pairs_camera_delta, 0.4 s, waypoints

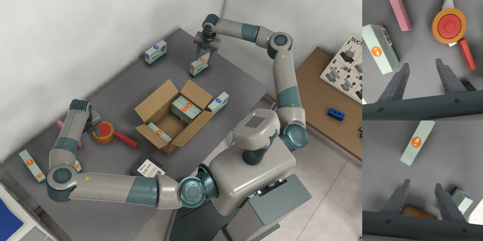R 122 -329 1797, -8 52 85, 91 39 -15, 58. L -420 85 1536, -8 51 86, 76 -52 38, 61. Base. Camera 1574, 8 -51 -86

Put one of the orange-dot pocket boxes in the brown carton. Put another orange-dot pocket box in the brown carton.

R: position x=+5 y=-69 z=+71 rotation rx=-0.9 ry=+9.2 rz=+15.7 grip=+8 | L: position x=-95 y=+42 z=-13 rotation rx=+0.5 ry=-4.6 rz=-6.7 grip=+5 | base forward=+0 left=+0 turn_left=+0.0
